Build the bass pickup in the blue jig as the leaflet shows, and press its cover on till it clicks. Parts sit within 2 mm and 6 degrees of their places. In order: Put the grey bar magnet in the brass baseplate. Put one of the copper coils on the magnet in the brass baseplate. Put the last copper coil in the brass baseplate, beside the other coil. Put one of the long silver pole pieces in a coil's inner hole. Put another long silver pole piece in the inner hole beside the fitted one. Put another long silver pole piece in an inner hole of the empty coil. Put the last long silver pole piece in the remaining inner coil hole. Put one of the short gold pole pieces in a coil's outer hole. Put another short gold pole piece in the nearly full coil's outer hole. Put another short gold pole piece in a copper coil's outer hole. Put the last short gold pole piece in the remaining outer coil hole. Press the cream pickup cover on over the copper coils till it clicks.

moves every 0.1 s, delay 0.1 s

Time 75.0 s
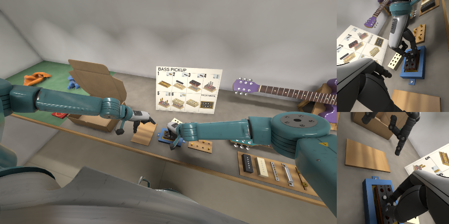C550 R506646327500600500451500587001t516534624i516556626m506545563e579563284 L468631332500600500413500451068t515510624i515397625m506457574e388547301 E516550

Rt500498500i500502500
Rt500495500i499506500m500500502
Rt500496500i499506499
Rt499499500m500499507
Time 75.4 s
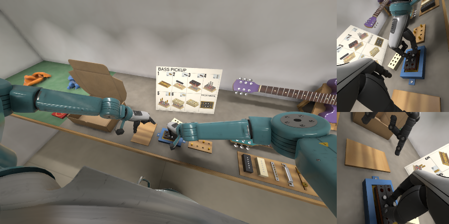C550 R506646327500600500451500587007t516530624i516559626m506545564e579563284 L468631333500600500413500451068t515510624i515397625m506457574e388547301 E516550

Rt500502500m500499504
R500499500t500502500m500498505
R501495500m500499504
R505490500t500497500i500503500
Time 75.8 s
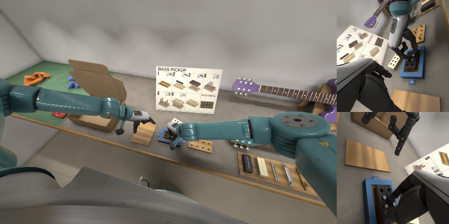C550 R506645327500600500451500587007t515531624i515562625m507543570e580563284 L468631332500600500413500451068t515510624i515397625m506457574e388547301 E516550

R519491500m500500502
R533496498m500501502e527489493
R544500498e533489489
R547502498e534491486
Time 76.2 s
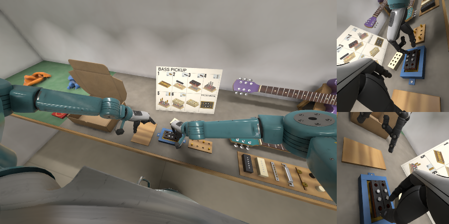C550 R515643327500600501451500587011t515528624i515565625m507543573e590559282 L468631333500600500413500451068t515510624i515397625m506457574e388547301 E516550

R545506498e531494485
R540509498
R528511498
R516510499
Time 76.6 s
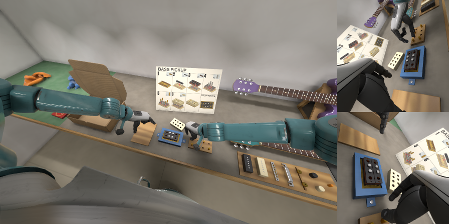C550 R533645326500600500451500587012t515528624i515566625m507543574e600558276 L468631333500600500413500451068t515510624i515397625m506457574e388547301 E516550

R507506500
hold
hold
R500500500
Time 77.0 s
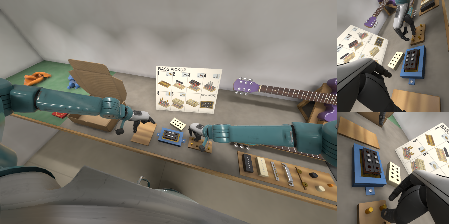C550 R536647326500600500451500587012t515528624i515566625m507543574e601558275 L468631333500600500413500451068t515510624i515397625m506457574e388547301 E516550

R500501500
R500505500
R500508500t500503500i500498500
R500509500t500506500i500496500
R500508500
